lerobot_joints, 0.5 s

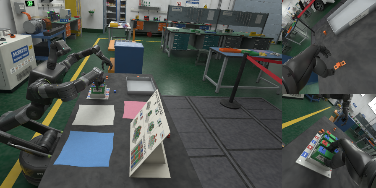R joints 128 39 -95 109 130 -49 -31, 452 -2 889, -2 18 -98, -3 98 18, 22, tips 15 27 124, 24 64 125, 7 65 124, -10 43 56, -22 42 51. L joints 144 90 -99 113 83 -83 29, 477 451 900, 0 -1 -100, -99 -12 0, 49, tips 15 -15 124, 24 -79 125, 6 -79 125, -10 -41 66, -21 -39 59. Torso joints 100. Base. Camera 675 -1367 1513, 9 90 -44, 100 -6 8
{"right_j1.pos": 128.3, "right_j2.pos": 39.3, "right_j3.pos": -95.4, "right_j4.pos": 109.0, "right_j5.pos": 129.9, "right_j6.pos": -49.5, "right_j7.pos": -30.6, "right_grip.pos": 23, "right_thumb_x.pos": 15.0, "right_thumb_y.pos": 27.2, "right_thumb_z.pos": 124.4, "right_index_x.pos": 23.6, "right_index_y.pos": 64.3, "right_index_z.pos": 125.3, "right_middle_x.pos": 6.8, "right_middle_y.pos": 65.0, "right_middle_z.pos": 124.5, "right_ring_x.pos": -9.9, "right_ring_y.pos": 42.8, "right_ring_z.pos": 56.0, "right_little_x.pos": -22.0, "right_little_y.pos": 42.3, "right_little_z.pos": 50.9, "left_j1.pos": 144.2, "left_j2.pos": 89.9, "left_j3.pos": -98.9, "left_j4.pos": 112.5, "left_j5.pos": 82.7, "left_j6.pos": -83.1, "left_j7.pos": 29.3, "left_grip.pos": 51, "left_thumb_x.pos": 14.5, "left_thumb_y.pos": -14.7, "left_thumb_z.pos": 124.0, "left_index_x.pos": 23.9, "left_index_y.pos": -78.9, "left_index_z.pos": 125.1, "left_middle_x.pos": 6.2, "left_middle_y.pos": -79.0, "left_middle_z.pos": 124.8, "left_ring_x.pos": -9.8, "left_ring_y.pos": -40.7, "left_ring_z.pos": 65.6, "left_little_x.pos": -21.5, "left_little_y.pos": -39.1, "left_little_z.pos": 59.2, "t1.pos": 99.7, "forward.pos": 0.0, "left.pos": 0.0, "turn_left.pos": 0.0}

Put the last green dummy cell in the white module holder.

{"right_j1.pos": 128.3, "right_j2.pos": 39.6, "right_j3.pos": -95.4, "right_j4.pos": 109.0, "right_j5.pos": 129.9, "right_j6.pos": -49.7, "right_j7.pos": -30.7, "right_grip.pos": 25, "right_thumb_x.pos": 15.1, "right_thumb_y.pos": 25.8, "right_thumb_z.pos": 124.5, "right_index_x.pos": 23.6, "right_index_y.pos": 65.5, "right_index_z.pos": 125.4, "right_middle_x.pos": 6.5, "right_middle_y.pos": 65.4, "right_middle_z.pos": 123.9, "right_ring_x.pos": -10.1, "right_ring_y.pos": 42.6, "right_ring_z.pos": 56.0, "right_little_x.pos": -21.7, "right_little_y.pos": 42.3, "right_little_z.pos": 50.8, "left_j1.pos": 144.2, "left_j2.pos": 89.9, "left_j3.pos": -98.9, "left_j4.pos": 112.5, "left_j5.pos": 82.7, "left_j6.pos": -83.0, "left_j7.pos": 29.3, "left_grip.pos": 52, "left_thumb_x.pos": 14.6, "left_thumb_y.pos": -14.5, "left_thumb_z.pos": 124.0, "left_index_x.pos": 23.9, "left_index_y.pos": -78.7, "left_index_z.pos": 125.1, "left_middle_x.pos": 6.2, "left_middle_y.pos": -79.1, "left_middle_z.pos": 124.7, "left_ring_x.pos": -9.8, "left_ring_y.pos": -40.8, "left_ring_z.pos": 65.4, "left_little_x.pos": -21.3, "left_little_y.pos": -39.1, "left_little_z.pos": 59.2, "t1.pos": 99.8, "forward.pos": 0.0, "left.pos": 0.0, "turn_left.pos": 0.0}
